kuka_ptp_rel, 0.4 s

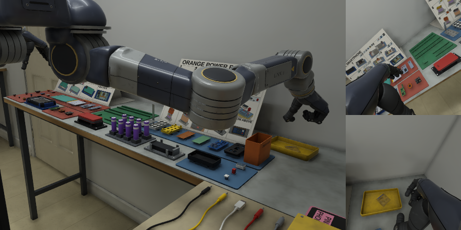R joints 71 81 -77 62 75 -54 36, 604 -529 132, 25 30 -92, 78 -63 1, 27, tips 16 18 107, 17 76 108, 6 43 74, -10 40 66, -22 39 60. L joints -76 -66 146 125 93 -112 8, 267 392 237, 0 0 -100, -100 0 0, 96, tips 15 12 123, 21 -106 124, 4 -106 125, -13 -107 122, -28 -104 102. Torso joints 526. Base. Camera -258 -746 385, 74 61 -29, 64 -77 3

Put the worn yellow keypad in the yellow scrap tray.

R: PTP_REL {A1 2.11, A2 -0.40, A3 1.82, A4 0.44, A5 3.31, A6 -1.56, A7 -6.85}
